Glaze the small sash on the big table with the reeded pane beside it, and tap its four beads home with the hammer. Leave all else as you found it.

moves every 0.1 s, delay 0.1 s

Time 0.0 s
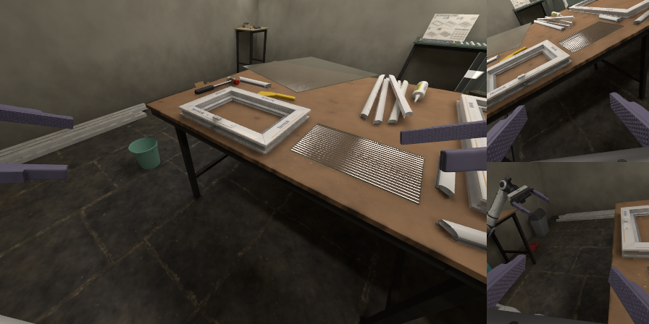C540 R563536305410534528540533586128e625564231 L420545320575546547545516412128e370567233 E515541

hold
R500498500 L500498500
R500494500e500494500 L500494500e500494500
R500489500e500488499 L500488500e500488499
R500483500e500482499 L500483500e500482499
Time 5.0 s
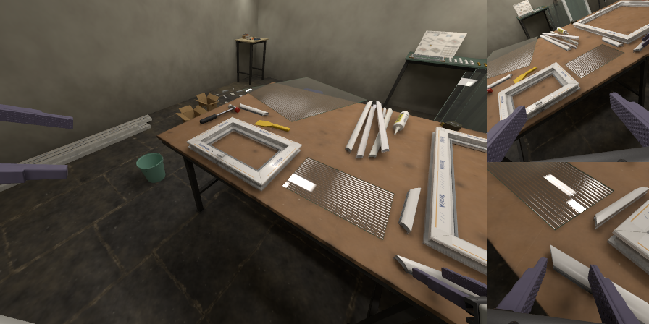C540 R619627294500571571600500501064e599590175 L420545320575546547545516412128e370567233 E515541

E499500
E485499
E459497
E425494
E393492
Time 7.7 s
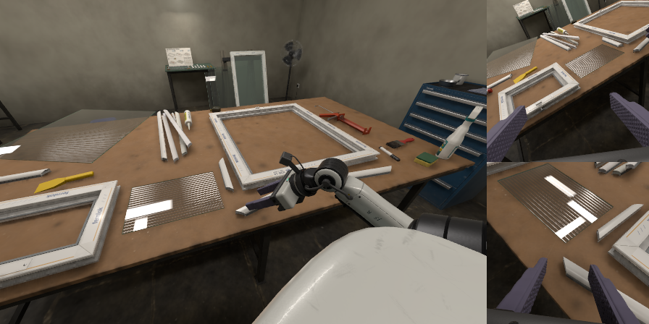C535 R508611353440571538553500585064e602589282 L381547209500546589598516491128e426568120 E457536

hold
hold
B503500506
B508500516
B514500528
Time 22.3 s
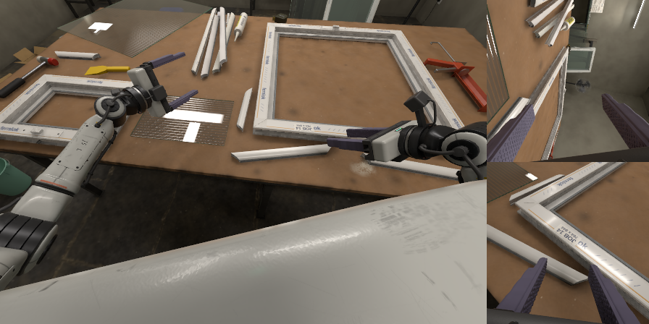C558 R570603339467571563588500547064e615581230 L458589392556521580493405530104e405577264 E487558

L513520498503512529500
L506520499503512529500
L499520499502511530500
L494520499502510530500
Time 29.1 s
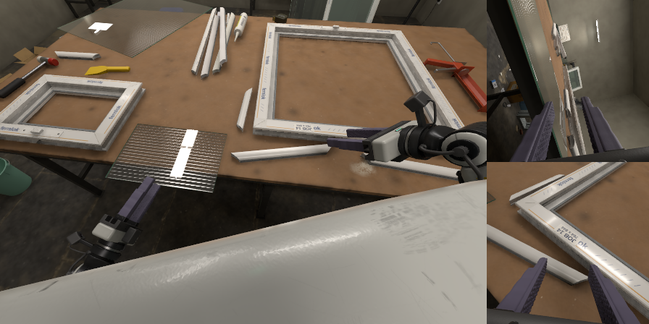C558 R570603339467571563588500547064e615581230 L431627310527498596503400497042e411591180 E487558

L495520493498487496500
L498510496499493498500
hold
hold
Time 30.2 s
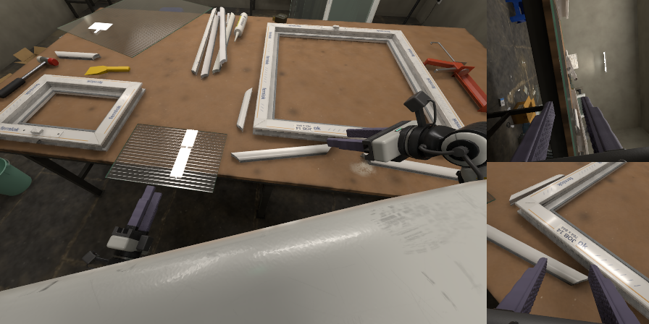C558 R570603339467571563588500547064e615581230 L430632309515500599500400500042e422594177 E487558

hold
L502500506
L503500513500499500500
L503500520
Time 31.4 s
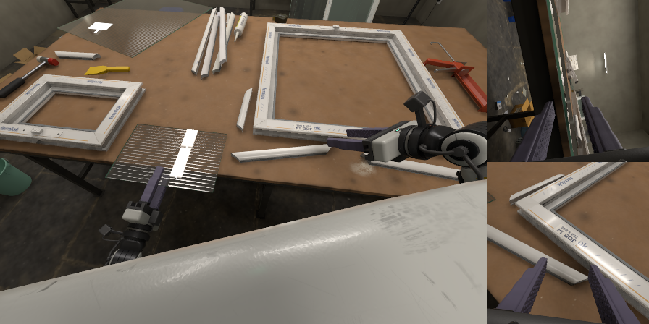C558 R570603339467571563588500547064e615581230 L433632326514500599500400500042e424600191 E487558

L500500499500500500460
L500500500500500500460
L500500500500500500460
L500500500500500500461
hold
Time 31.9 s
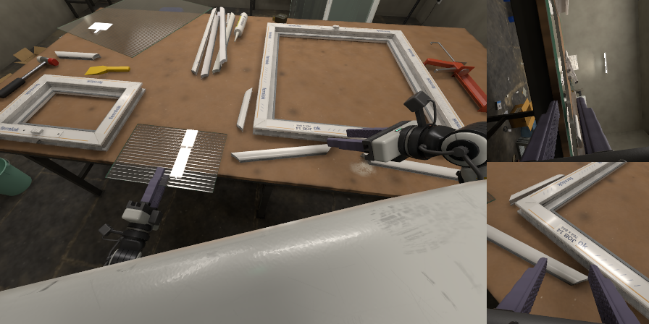C558 R570603339467571563588500547064e615581230 L433632325514500599500400500006e424600190 E487558

hold
hold
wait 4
L499498500
hold
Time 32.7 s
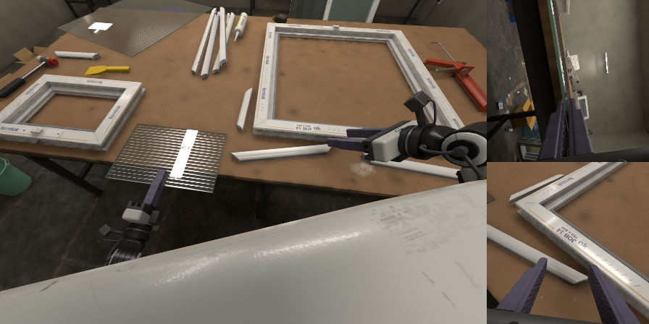C558 R570603339467571563588500547064e615581230 L433632325514500599500400500004e424600190 E487558

L500498500
hold
L500497500
L500491500
L500482500
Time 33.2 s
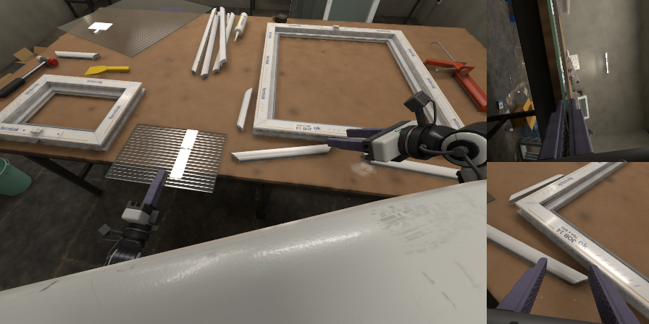C558 R570603339467571563588500547064e615581230 L433632325514501599500400501004e423600190 E487558

L500471500
L501461500
L501454500
L500449501
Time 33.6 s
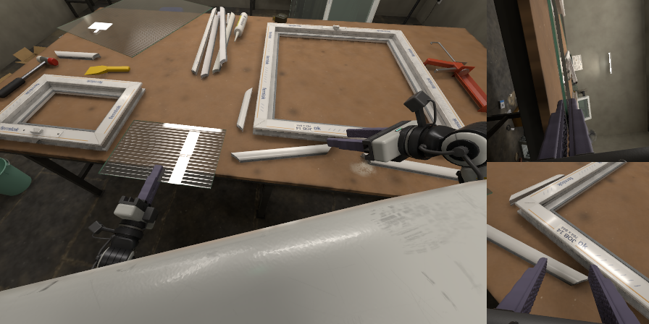C558 R570603339467571563588500547064e615581230 L433620325514504599500400504004e419597185 E487558

L500448501
L501450500
L502456500
L501463500
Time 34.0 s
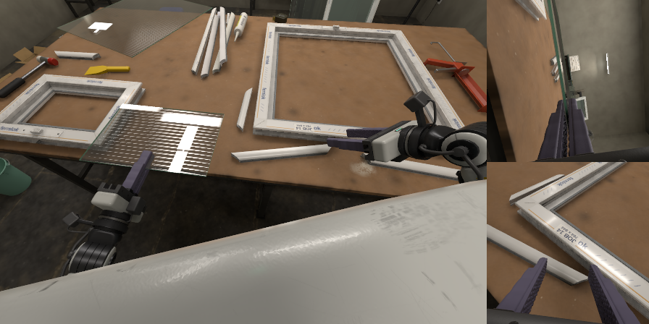C558 R570603339467571563588500547064e615581230 L433601325514503599500400503004e413594184 E487558

L500472500
L501480500
L501488500
hold
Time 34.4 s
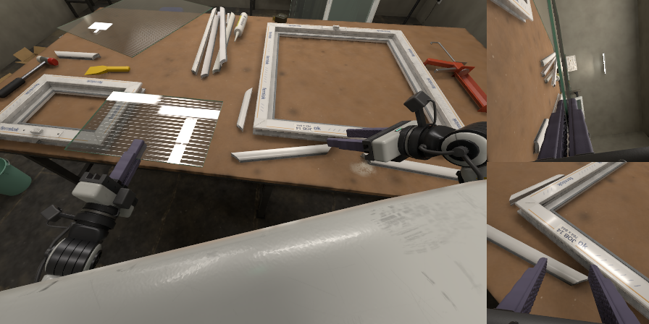C558 R570603339467571563588500547064e615581230 L433591325514502599500400502004e410593184 E487558

hold
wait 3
L500498500
hold
hold
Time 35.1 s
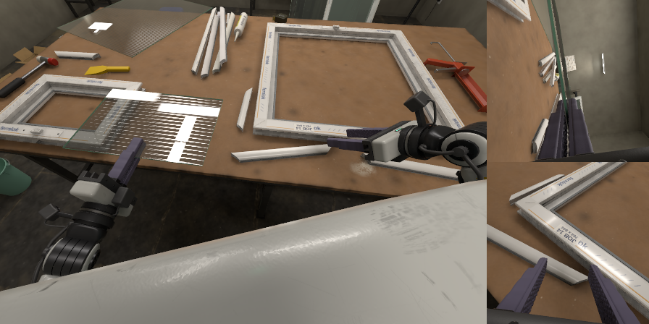C558 R570603339467571563588500547064e615581230 L433591325514502599500400502004e410593184 E487558

hold
B504500500
B515500500
B530500500
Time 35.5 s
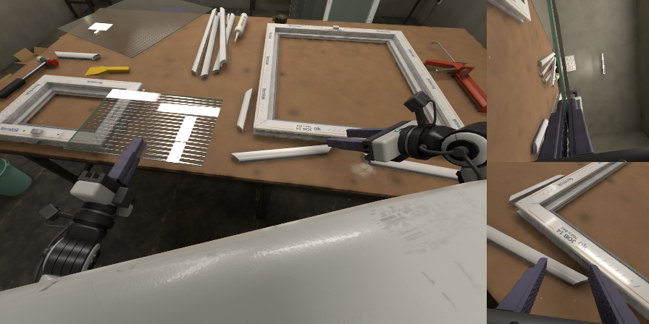C557 R570603339467570563588500547064e615582230 L433591325514502599500400502004e410593185 E487558

B544500500
B553500500
B555500500
L501497500504500500500 B552500500
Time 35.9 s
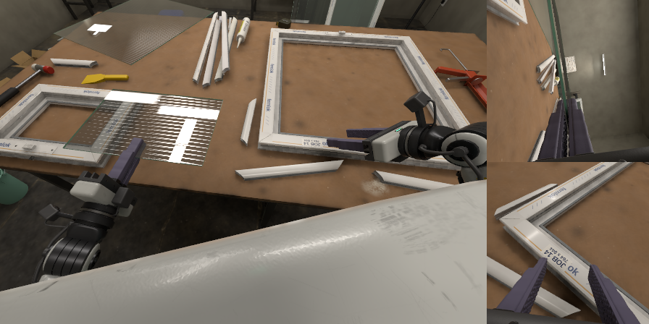C558 R570603338467571563589500547064e615581229 L433591325514502599500400502004e411593184 E487558

L501497499 B544500500
L501497498504500499500 B532500500
B517500500
hold
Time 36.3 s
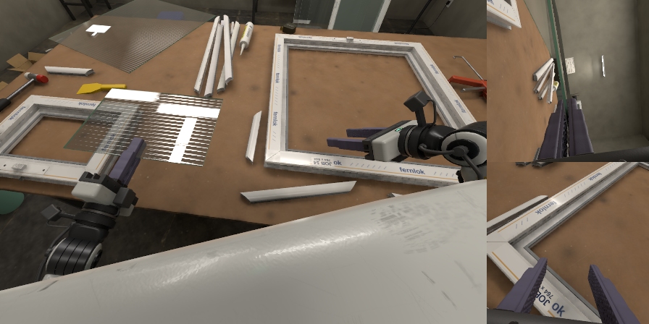C558 R570603338467571562588500547064e616581229 L433591325514501599500400501004e412593183 E487558

hold
hold
L500497501
hold
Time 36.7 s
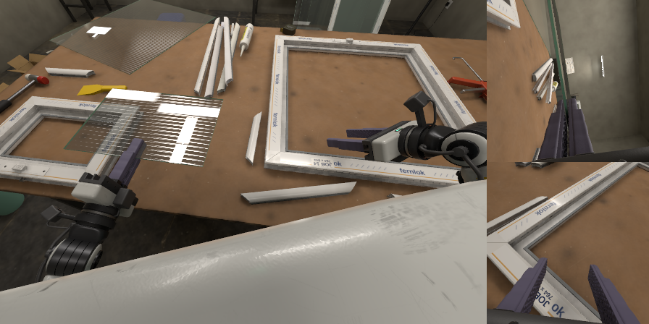C558 R570603338467571563588500547064e615581230 L433591325514501599500400501004e412593184 E487558

hold
L500498499
E510493
L500498500 E535476
E567454
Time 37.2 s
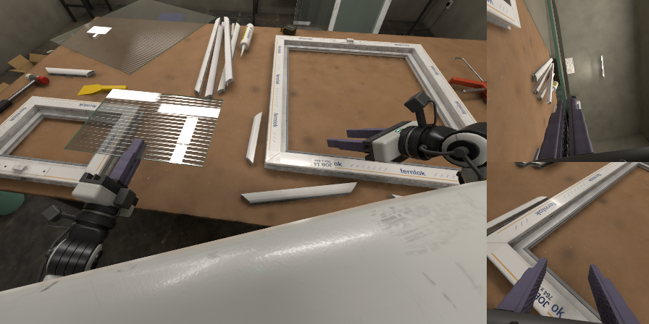C557 R572604337469571563589500545064e615582227 L435592326516501599500400501004e411593186 E488557

E592437
E599432
E584443
E553464
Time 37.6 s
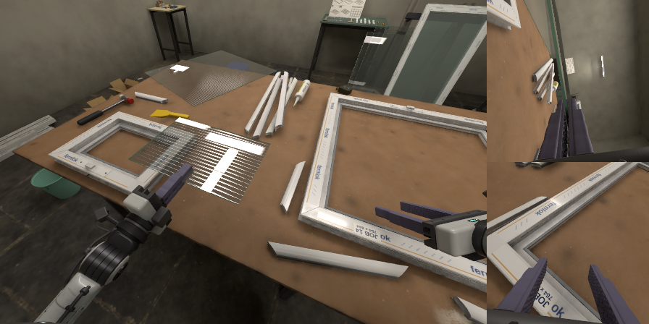C541 R607609294497571571600500505064e603587176 L478597340555501584500400501004e399599221 E512541

hold
hold
hold
hold
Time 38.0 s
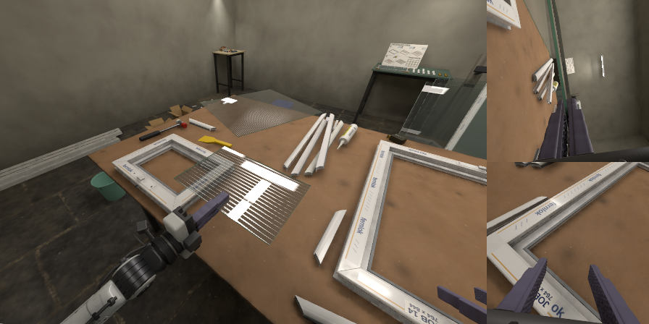C537 R613610283503571571600500496064e597588166 L488598341562501579500400501004e398600229 E517538

hold
hold
L494497505502500499500
L487498511501500499500
L478499518500500500500
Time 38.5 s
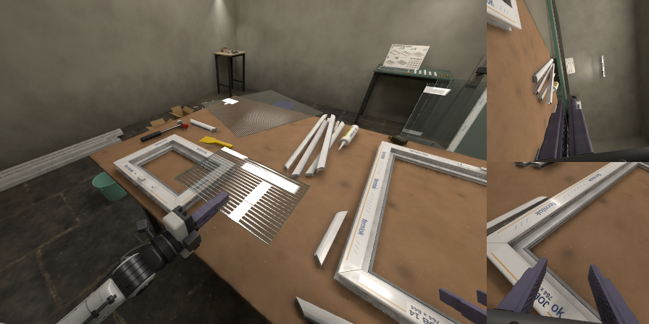C537 R613610283503571571600500496064e597588166 L485599343562502578501400502004e396598232 E517538

L472500524499499501500
L466500529499499502500
L462500531499499502500
L461500532499499502500
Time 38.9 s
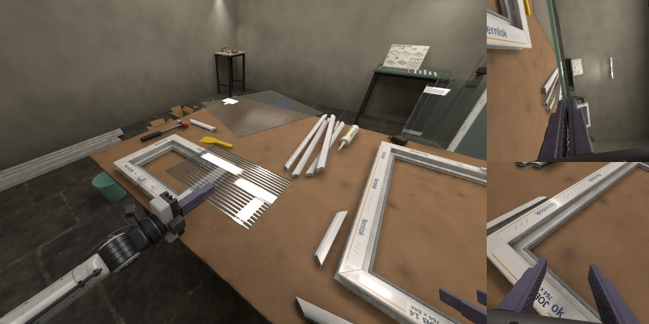C537 R613610283503571571600500496064e597588166 L471600355562509578505400507004e383588243 E517538

L461500533499499502500
L461501533499499502500
L461501533499499502500
L462501532498498502500
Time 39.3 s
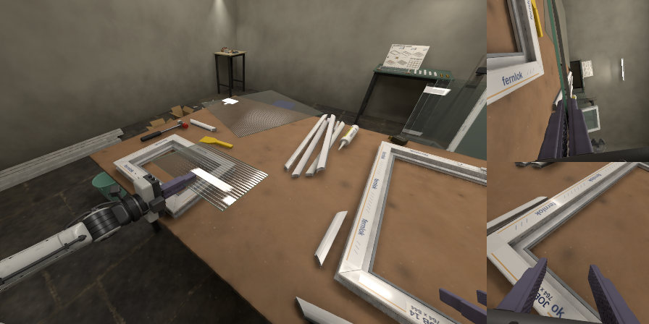C537 R613610283503571571600500496064e597588166 L454602369561516577510401513004e374573255 E517538

L462500533498498502500
L462500533499499502500
L461500533499499502500
L463499533499499502500
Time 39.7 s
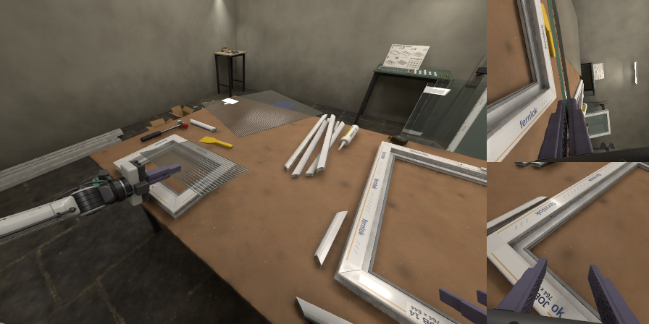C537 R613610283503571571600500496064e597588166 L437604383560524576515403519004e371558267 E517538

L464497533499499502500
L464495535500498502500
L464495536500498501500
L468495532500498500500
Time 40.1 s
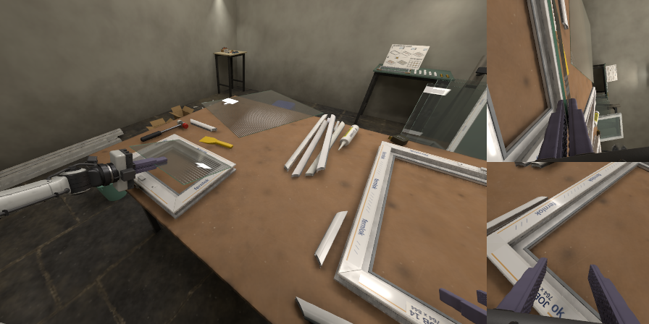C537 R613610283503571571600500496064e598588166 L420605396558532574520405525004e374555277 E517538

L473495527500498500500
L480494521502498500500
L486494514
L493495508502499499500
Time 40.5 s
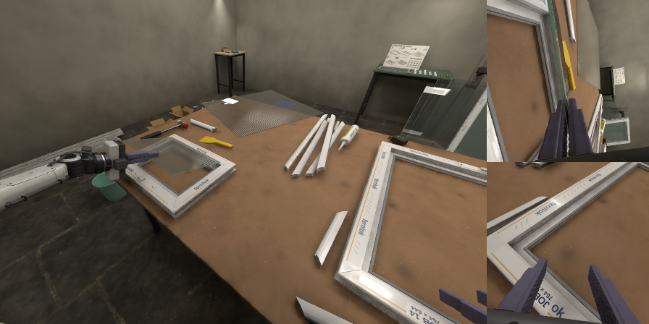C537 R613610283503571571600500496064e598588166 L411606405557535574522406528004e380558284 E517538

hold
hold
hold
hold
hold
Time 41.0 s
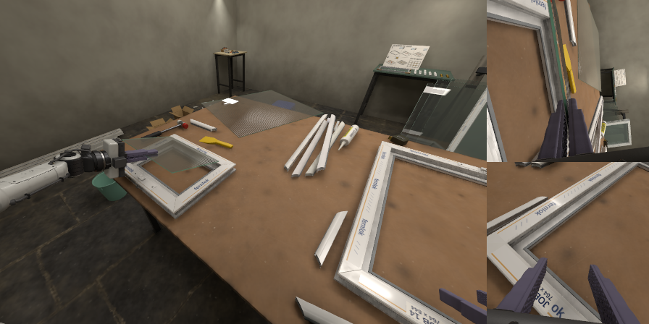C537 R613610283503571571600500496064e598588166 L410605406556536574522407528004e380557284 E517538

L500495500
hold
L500495500
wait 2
L501496500
L501499501
L502506502501501499500
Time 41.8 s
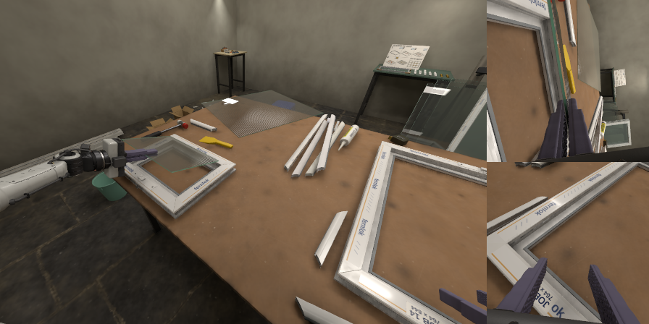C537 R613610283503571571600500496064e598588166 L410605406556536574522407528004e380558285 E517538

L503511502500501500500
L503512502
L502510502
L502509502
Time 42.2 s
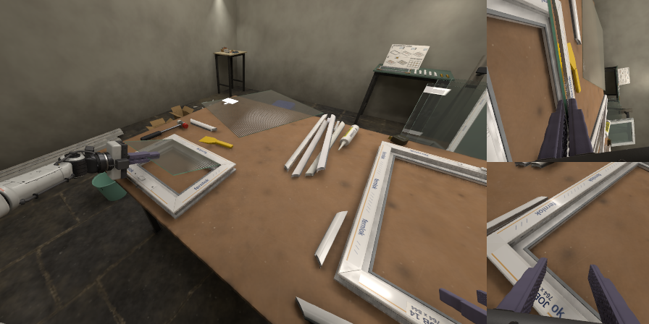C537 R613610283503571571600500496064e597588166 L411611407556538573523407530004e384561287 E517538

L502508502501499499500
L501507502
L502506501500500500540
L502502500500501500540
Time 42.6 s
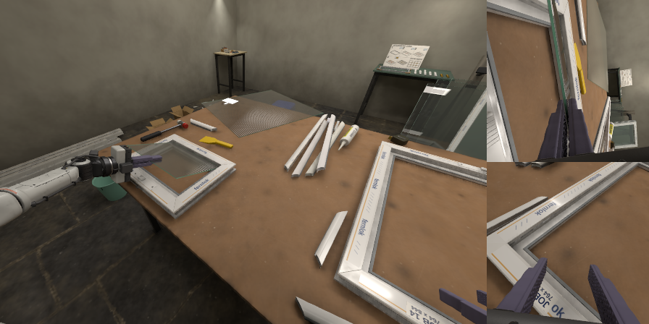C537 R613610283503571571600500496064e598588166 L411616408555539573524408531004e386563289 E517538

L501500499501500499540
L500501499501500499540
L500500499500500500537
hold
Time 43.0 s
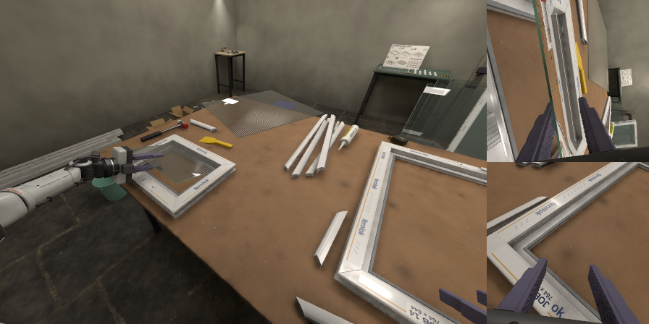C537 R613610283503571571600500496064e598588166 L411616408556539573523408531044e386563289 E517538

hold
hold
hold
hold
